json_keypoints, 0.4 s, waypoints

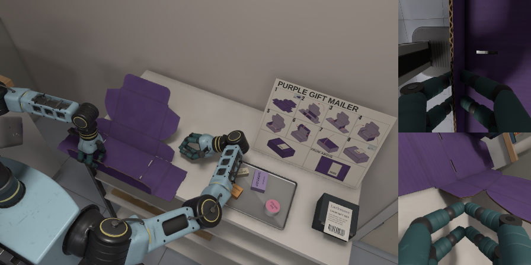R 547 -177 56, -16 86 -48, 38 50 78, 0, tips 19 -7 130, 19 7 129, -19 7 129, -19 -6 129. L 346 99 41, -18 -1 -98, 98 0 -18, 0, tips 19 0 129, 19 -13 129, -19 -13 129, -19 0 128. Base. Camera -44 -490 1029, 56 24 -80, 44 -90 3
{"right": {"points": [566.5, -280.4, 113.6, 543.0, -182.1, 48.2, 550.6, -172.0, 63.7], "thumb": [18.8, -6.5, 129.7], "index": [18.6, 6.9, 128.9], "middle": [-18.6, 6.9, 129.4], "ring": [-18.6, -6.1, 129.4]}, "left": {"points": [367.4, 99.3, 158.6, 355.6, 98.6, 38.8, 335.9, 98.6, 42.4], "thumb": [18.6, -0.4, 128.5], "index": [18.6, -12.8, 128.7], "middle": [-18.6, -12.6, 128.7], "ring": [-18.6, -0.1, 127.5]}, "base": [0.0, 0.0, 0.000]}

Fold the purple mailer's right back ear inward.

{"right": {"points": [564.7, -272.6, 111.1, 557.5, -182.7, 31.1, 559.5, -168.7, 50.2], "thumb": [18.8, -10.2, 131.2], "index": [18.6, 10.2, 131.0], "middle": [-18.6, 10.4, 131.2], "ring": [-18.6, -9.6, 131.2]}, "left": {"points": [371.8, 100.2, 156.4, 356.6, 99.1, 37.0, 337.1, 99.1, 41.1], "thumb": [18.7, -21.4, 114.5], "index": [18.6, 20.3, 106.6], "middle": [-18.6, 17.4, 110.5], "ring": [-18.6, -28.1, 104.5]}, "base": [-0.1, -0.2, 0.000]}
